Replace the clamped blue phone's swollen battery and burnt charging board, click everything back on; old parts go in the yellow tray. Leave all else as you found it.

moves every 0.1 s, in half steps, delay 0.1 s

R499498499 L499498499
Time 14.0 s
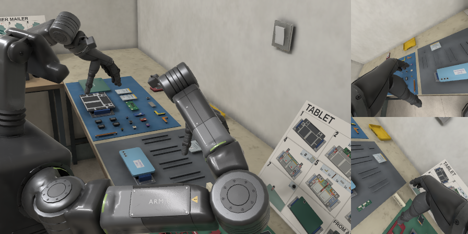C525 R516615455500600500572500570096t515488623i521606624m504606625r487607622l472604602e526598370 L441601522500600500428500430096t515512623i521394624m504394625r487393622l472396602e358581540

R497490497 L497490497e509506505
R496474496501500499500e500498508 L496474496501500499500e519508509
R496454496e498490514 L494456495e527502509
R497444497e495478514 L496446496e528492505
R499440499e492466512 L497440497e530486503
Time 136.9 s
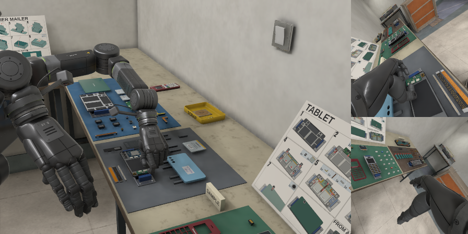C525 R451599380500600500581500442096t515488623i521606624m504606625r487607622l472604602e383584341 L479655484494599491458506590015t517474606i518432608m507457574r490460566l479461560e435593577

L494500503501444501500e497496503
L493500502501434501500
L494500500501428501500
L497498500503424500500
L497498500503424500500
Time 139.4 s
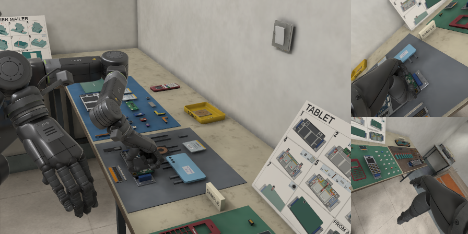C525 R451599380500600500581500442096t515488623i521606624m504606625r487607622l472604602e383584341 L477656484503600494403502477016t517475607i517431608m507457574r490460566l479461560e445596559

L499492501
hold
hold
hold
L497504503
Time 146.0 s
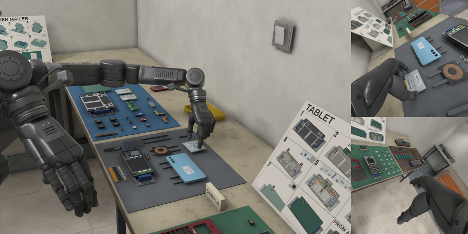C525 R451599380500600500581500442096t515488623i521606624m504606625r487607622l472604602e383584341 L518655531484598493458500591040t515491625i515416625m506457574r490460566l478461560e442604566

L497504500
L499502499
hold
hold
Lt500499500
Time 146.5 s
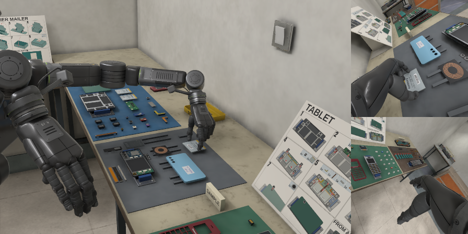C525 R450598380500600500581500442096t515488623i521606624m504606625r487607622l472604602e383584341 L518656531484598493458500591040t515491625i515416625m506457574r490460566l478461560e442605565

Li499500500
hold
Lt500501500i500505500
hold
Li500505500
L497500503i500505500
Li500505500
Li500505500
Lt500493500i501507500m500500499l501500499
Lt500492500i501508499m500500497r500499498l501500498
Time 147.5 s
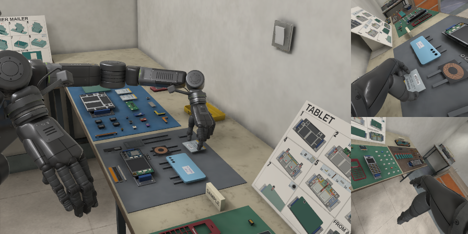C525 R450599380500600500581500442096t515488623i521606624m504606625r487607622l472604602e383584341 L518656531484598493458500591039t515493624i515420625m506457574r490460566l478461560e442605565

Lt500491500i501509499r500500497l501500497
L497498503t500493500i501509499m500500497
L497496503t500492500i501510499m500500497r500500497l500500497
L497494503t500491499i501511498m500500497
L497490503t501489499i501512498m500500497r500499497l500499498
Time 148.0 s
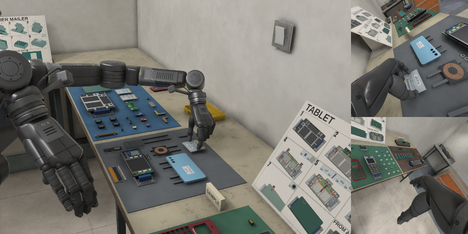C525 R451599380500600500581500442096t515488623i521606624m504606625r487607622l472604602e383584341 L518656531484598493458500591034t515488625i515422625m506457570r490460563l479461557e442605565

L497486500t501488499i501513498m500500497l501499498
L497482500t501486499i501513498r500499498
L499478499t500485499i501514498m500499498r500499498l500499498
L497480500t500484498i501516497m500499498r500499498
L499488499t501483498m500499498r500499498l500499498
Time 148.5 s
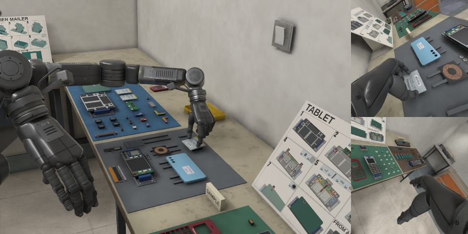C525 R451598380500600500581500442096t515488623i521606624m504606625r487607622l472604602e383584341 L517653531484598493458500591034t515489625i516423625m506456566r490459559l479459553e442604566

Lt501482498i502518497m500499498r500499498
hold
hold
L487480493
L472468480
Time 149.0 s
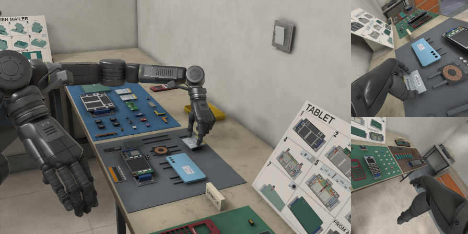C525 R451599380500600500581500442096t515488623i521606624m504606625r487607622l472604602e383584341 L518652531484598493458500591035t515489625i516423625m506455564r490458557l478458552e442603566

L449470461499500501500e469488551
L429484444e464492556
L416494435497502503500e459496555
L414496434497502503500
L413498432497502503500
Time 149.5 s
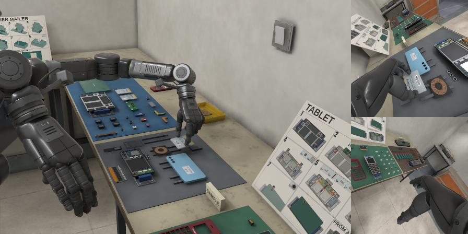C525 R450598380500600500581500442096t515488623i521606624m504606625r487607622l472604602e383584341 L505647521483598493458500591035t515489625i516423625m506455564r490458557l478458551e434601578

L413498432497502503500
L413498432497502503500
L414498434497502503500
L417498434497502503500e492494509
L423500439497502503500e496494504
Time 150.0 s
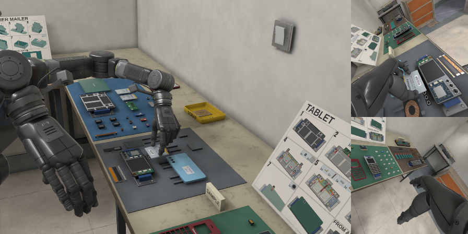C525 R450598380500600500581500442096t515488623i521606624m504606625r487607622l472604602e383584341 L484647504481598491459500591035t515489625i516423625m506455564r490458557l478458551e429601584

L442510454e500498500
L464520474499500501500
L483516489
L494504497499500501500
hold
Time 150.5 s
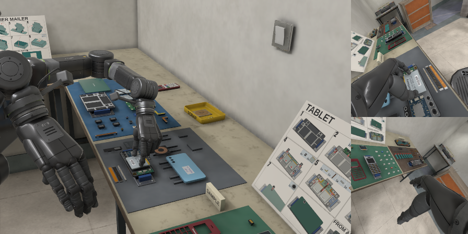C525 R451599380500600500581501442096t515488623i521606624m504606625r487607622l472604602e383584341 L471651494479597490460501592035t515489625i516423625m506455564r490458557l478458551e428601585

hold
hold
L499502501
L500506500501498501500
L500508500
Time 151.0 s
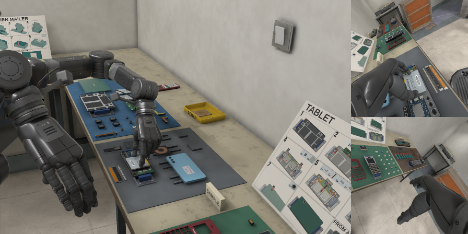C525 R450599380500600500581500442096t515488623i521606624m504606625r487607622l472604602e383584341 L471651494479597490460501592035t515489625i516423625m506455564r490458557l478458551e428602585

L497506500
L497510500
L497512503
L497518503
L497522503
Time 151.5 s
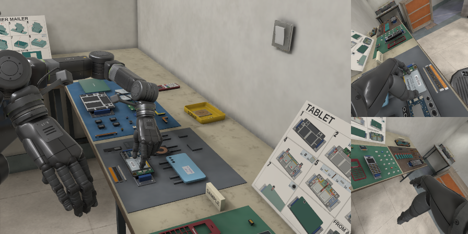C525 R450598380500600500581500442096t515488623i521606624m504606625r487607622l472604602e383584341 L471652494479597490459501591035t516489625i516423625m506455564r490458557l478458551e429602584

L497522503
L497520503
L497512503
L496504502
L496502502
hold
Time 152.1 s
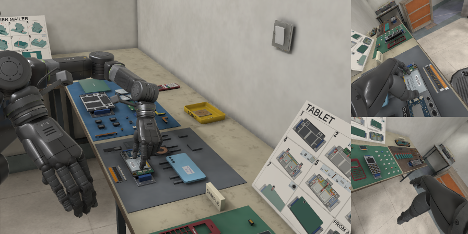C525 R450599380500600500581500442096t515488623i521606624m504606625r487607622l472604602e383584341 L471653494479597490459500591035t516490625i516423625m506455564r490458557l478458551e429603584

hold
hold
L499498501500500500500
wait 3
Li501516497r500499499
L497500500t500489499i500508499m500501503r500501502l500500501
L496502502503500500500t499497500i499498500m500502508r500501504l501502506
Lt500501500i499493500m500500507r500502508l500502504
Lt500502500i499492500m500500506l500501503
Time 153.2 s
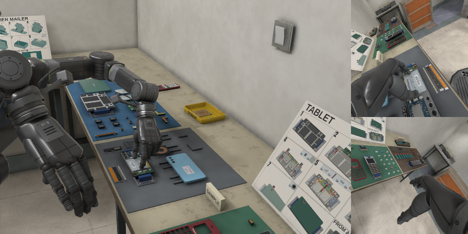C525 R450598380500600500581500442096t515488623i521606624m504606625r487607622l472604602e383584341 L471653494479597490459500591034t515489625i516423625m506456567r490459558l478459553e428602584

L499502501i499492500m500500504r500501504l500500502
Li499493500r500500502
Lt499503499r500500502l500500502
Lt499504499i499494499l500500502
hold
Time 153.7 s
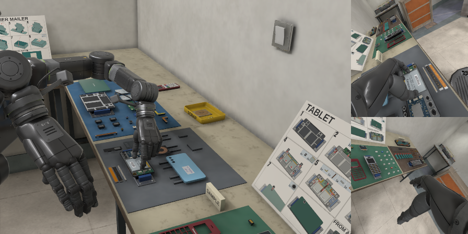C525 R450599380500600500581500442096t515488623i521606624m504606625r487607622l472604602e383584341 L471653494479597491459499591037t515489625i515418626m506456574r490460565l478460558e429602584

L500500500t499503500i499494500
L500498500i499494500l501501501
L500494500
L500490500i499493500
L499484499t500501500
L499478499t500499500i500501500
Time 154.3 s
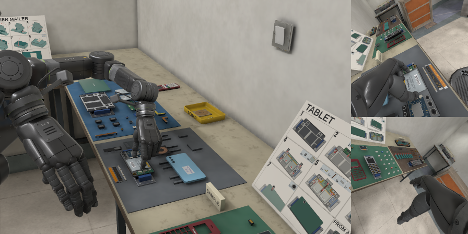C525 R450599380500600500581500442096t515488623i521606624m504606625r487607622l472604602e383584341 L471652494479597491459499591043t514493624i514413625m506456574r490460566l479461560e429602584

L497478500t501498500i501505500
hold
hold
L499498501
hold
Lt500502500i500499500
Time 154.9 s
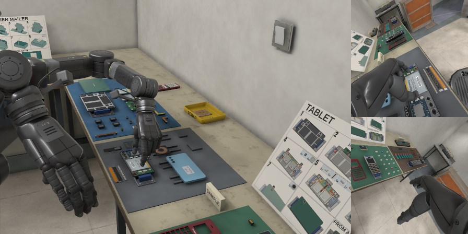C525 R451599380500600500581500442096t515488623i521606624m504606625r487607622l472604602e383584341 L471649494479597491459499591040t515491624i515415625m506456574r490460566l479461560e429601584

L487494496500500497500t500507500i500493500
L470488491t500511500i500489500
L450490483503502494500
L436496478503502491500
L444508481503502491500
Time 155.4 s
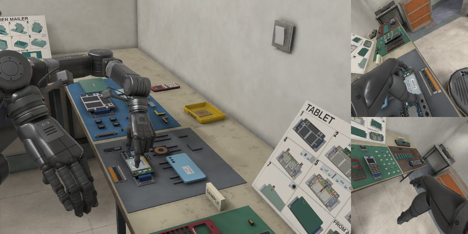C525 R450599380500600500581500442096t515488623i521606624m504606625r487607622l472604602e383584341 L465648492481598492460500592055t515501624i515405625m506456574r490460566l479461560e428600586

L464516489
L483514495
hold
hold
L499500501
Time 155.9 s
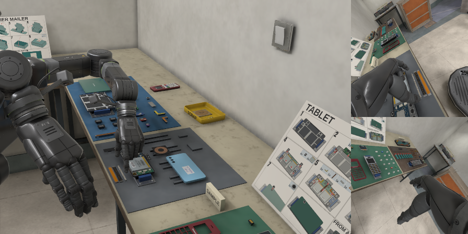C525 R451599380500600500581500442096t515488623i521606624m504606625r487607622l472604602e383584341 L459650489484598493460500592056t515502624i515404625m506456574r490460566l479461560e426601587

hold
hold
hold
L497516503
L494532503e497506503
L494536503
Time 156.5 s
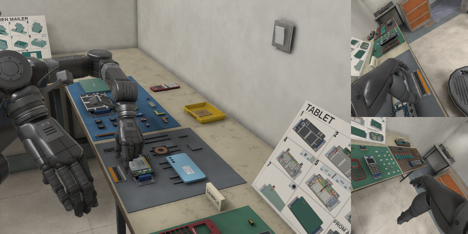C525 R450599380500600500581500442096t515488623i521606624m504606625r487607622l472604602e383584341 L458653490484598493460500592056t515502624i515404625m506456574r490460566l479461560e426601587

L496526502
L499516501
L499510501
L499504501
L499502501
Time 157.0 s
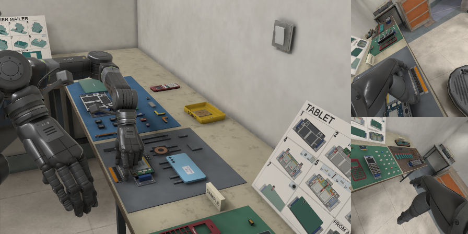C525 R450599380500600500581500442096t515488623i521606624m504606625r487607622l472604602e383584341 L458658490484598493460500592056t515502624i515404625m506456574r490460566l479461560e426603587

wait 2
Lt500496500i500504500
Lt500494500i500506500
Lt500493500i500506500
Lt500493500i500506500
Lt500495501
Lt500490501i500510501m500500498r500500498l500500498
Lt500485500i501516500m500500497r500500497l500500497
Lt500484499i501517500m500500497l501500497
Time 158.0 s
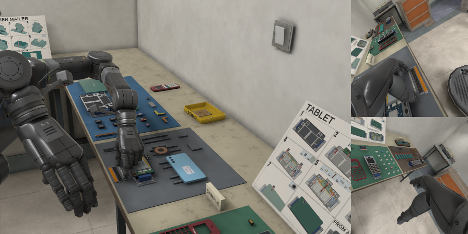C525 R450599380500600500581500442096t515488623i521606624m504606625r487607622l472604602e383584341 L458658490484598493460500592048t516496624i515409625m506456574r490460566l479461559e426603587

Lm500500497r500500497l501499497
L497498500m500500497r500500497
L497496500m500500497r500500497l500500498
L497494500m500500497r500500497l500500498
L499492501
